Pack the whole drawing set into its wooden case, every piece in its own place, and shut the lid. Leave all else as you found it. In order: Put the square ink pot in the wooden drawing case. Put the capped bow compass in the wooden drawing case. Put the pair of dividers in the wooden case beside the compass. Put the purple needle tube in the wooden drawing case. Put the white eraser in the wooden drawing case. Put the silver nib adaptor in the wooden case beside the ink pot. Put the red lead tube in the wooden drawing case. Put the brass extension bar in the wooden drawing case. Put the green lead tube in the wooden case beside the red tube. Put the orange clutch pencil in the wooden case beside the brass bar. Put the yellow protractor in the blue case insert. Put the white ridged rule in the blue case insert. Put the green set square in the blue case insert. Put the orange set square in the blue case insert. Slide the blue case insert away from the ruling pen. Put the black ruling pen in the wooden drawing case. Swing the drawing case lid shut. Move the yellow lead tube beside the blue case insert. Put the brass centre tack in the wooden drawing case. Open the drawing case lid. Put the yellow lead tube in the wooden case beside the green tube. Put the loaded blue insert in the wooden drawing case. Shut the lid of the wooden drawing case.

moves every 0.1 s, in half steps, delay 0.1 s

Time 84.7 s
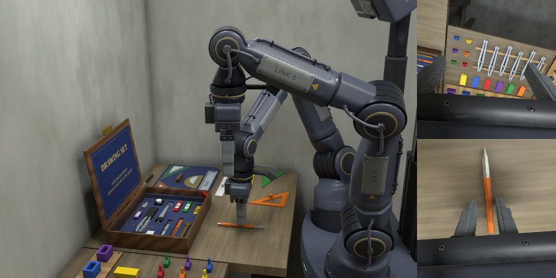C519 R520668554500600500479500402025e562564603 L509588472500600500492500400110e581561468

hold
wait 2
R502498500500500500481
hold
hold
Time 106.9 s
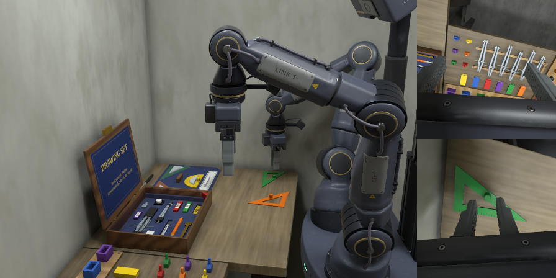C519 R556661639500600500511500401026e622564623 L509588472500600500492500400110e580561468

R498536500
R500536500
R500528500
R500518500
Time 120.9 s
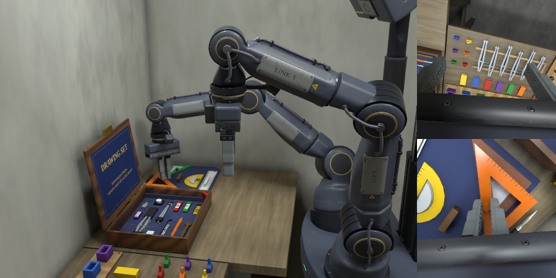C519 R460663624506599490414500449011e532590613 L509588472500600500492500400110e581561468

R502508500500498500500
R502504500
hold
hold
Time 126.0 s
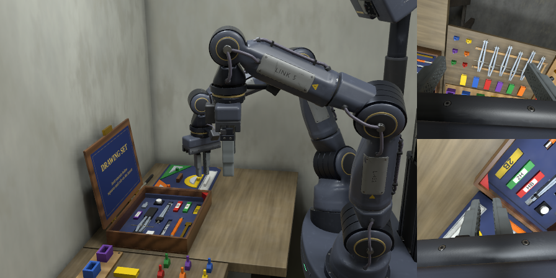C519 R495645590500600500415500447017e568562604 L509588472500600500492500400110e580561468

R515490487
R507496495
hold
hold
hold
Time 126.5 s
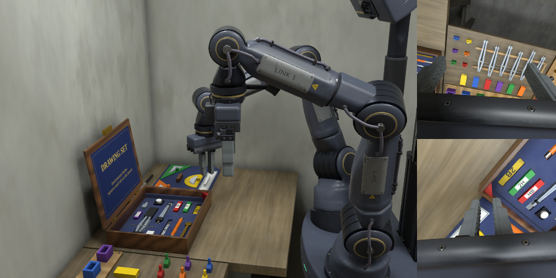C519 R497644589500600500415500447017e570561604 L509588472500600500492500400110e580561468

B498500500
B492500500
B489500500
B492500500
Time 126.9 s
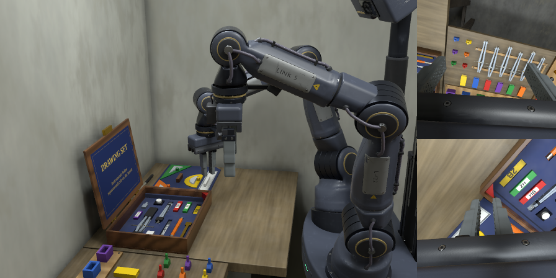C519 R499644589500600500415500447017e572561604 L512588472500600500492500400110e583561468

hold
hold
R500500500
hold
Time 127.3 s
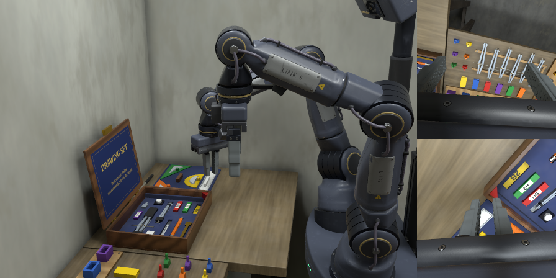C519 R499644588500600500415500447017e573562604 L512588472500600500492500400110e583561468

hold
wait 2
R502496500 L502496500
R502488500e498490500 L502488500e498490500
R502474500e498476500 L502474500e500476500
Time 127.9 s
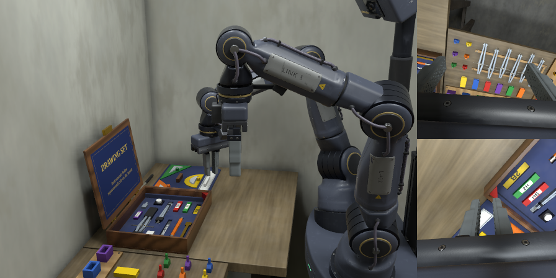C519 R500644588500600500415500447017e573561604 L512588472500600500492500400110e584561468

R502462500e498462500 L504462501e500462500
R502452500e500458500 L503452503e498458502
R502446500e502456500 L502446500e493458503
R502450500e500458500 L502448500e494458501
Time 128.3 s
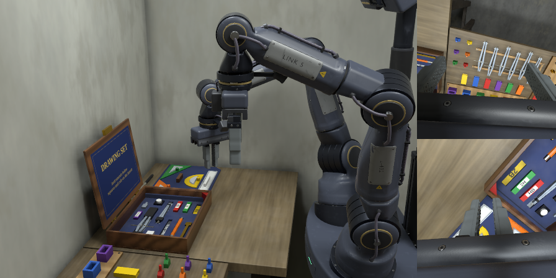C519 R500635588500600500415500447017e573552604 L512579472500600500492500400110e583553468

R502456502e498458500 L502454500e498458500
R502458500e498456500 L502456500e500456500
R502458500e498456500 L502458500e500456500
R502456500e498456500 L504456501e500456500
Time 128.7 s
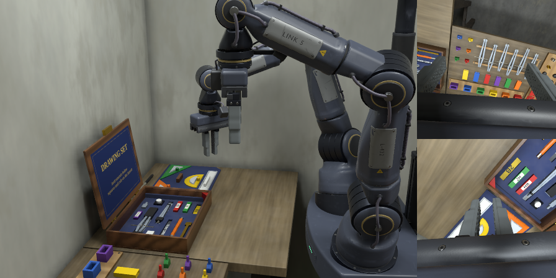C519 R500626588500600500415500447017e573543604 L512570472500600500492500400110e583544468

R502452500e500456500 L504454501e498456500
R502454500e500456500 L502454502e498456500
R502456500e500456500 L502456502e498456502
R502458502e498458500 L502458500e500458502
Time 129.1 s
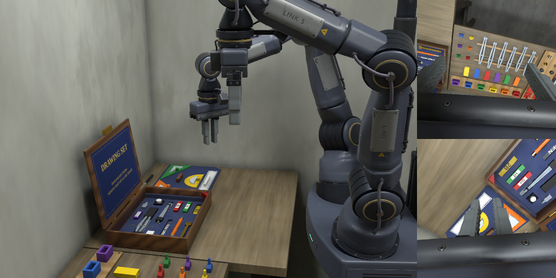C519 R500616588500600500415500447017e573534604 L512561472500600500492500400110e583534468

R502456502e498458500 L502456500e500458500
R502456500e498456498 L502456500e500456500
R504466501e497456497 L504464501e504456499
R504478501e496468499 L504478501e506466499
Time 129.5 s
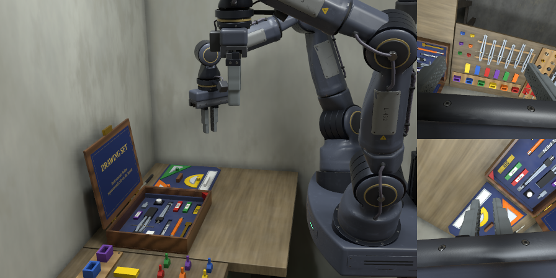C519 R499608588500600500415500447017e573525604 L512552472500600500492500400110e583525468

R502490500
hold
hold
hold
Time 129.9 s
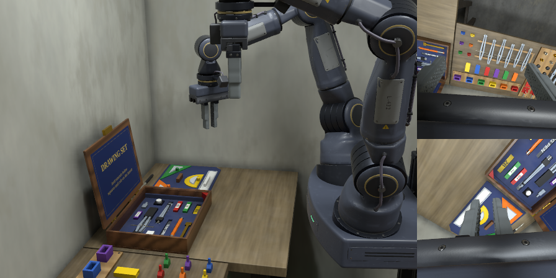C519 R500606588500600500415500447017e573524604 L512551472500600500492500400110e584523468

hold
B501498498
B507490490
B516478477
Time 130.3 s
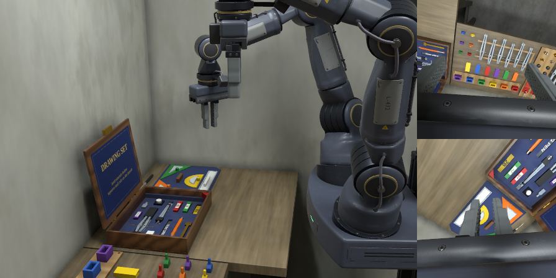C519 R500606590500600500415500447017e572524606 L511550473500600500491500400110e582523469

B524467467
B524466466
B519474473
B510487486
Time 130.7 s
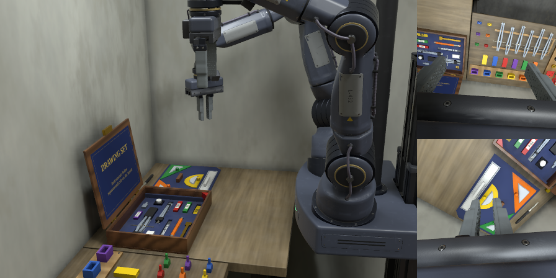C519 R495607613500600500411500455017e570524619 L497551496500600500483500401110e570523483

B510493492
B518491490
B526487485
B524488487
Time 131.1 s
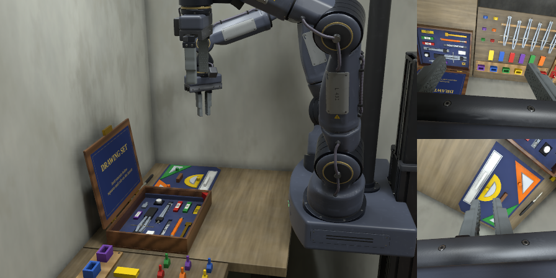C519 R492606622500600500409500458017e566524628 L490550505500600500479500402110e560523492

B512494493
hold
hold
hold
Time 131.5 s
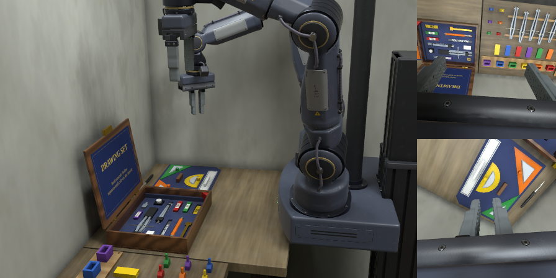C519 R491606626500600500409500459017e565523631 L487550508500600500478500402110e557523495

hold
hold
hold
hold
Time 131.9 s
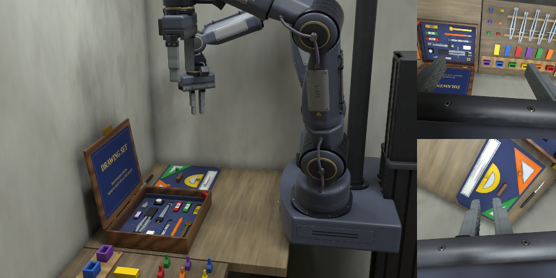C519 R490606626500600500409500459017e564524631 L486551509500600500478500402110e556523495

hold
hold
R497512503500496500540
R492526508500492500540
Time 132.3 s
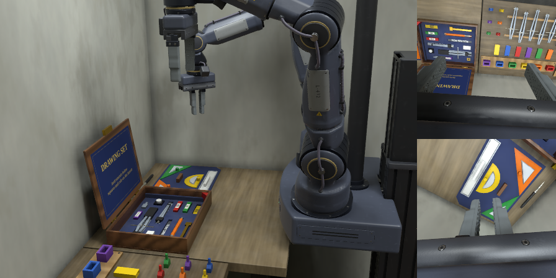C519 R490606626500600500409500459017e565524631 L486550509500600500478500402110e556523495

R482552515500480500540
R473574519500468500540
R468594524500452500540
R463606529500440502528
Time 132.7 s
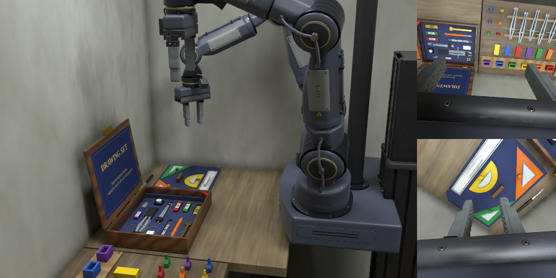C519 R484621630500600500420501439051e554528631 L486550509500600500478500402110e556523495

R461612530500432502500
R459612530500430500500
R461606528500436500500
R466592525500448502500
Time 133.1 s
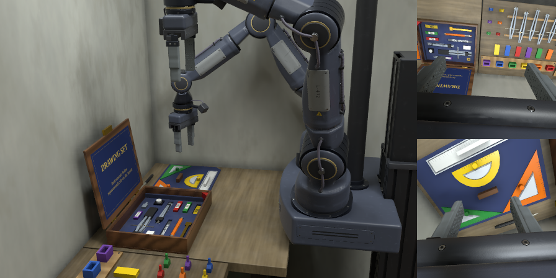C519 R476645636501600500457500410064e538539636 L486550509500600500478500402110e556523495

R473576521500460502500
R478564516500472502500
R485544511500484502500
R492528507500492500500
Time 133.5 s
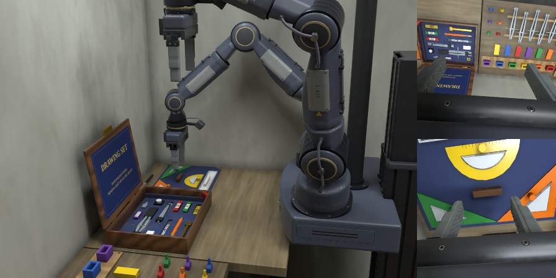C519 R471659639500600500478500403064e530548640 L486550509500600500478500402110e556523495

hold
hold
R502498500
hold
hold
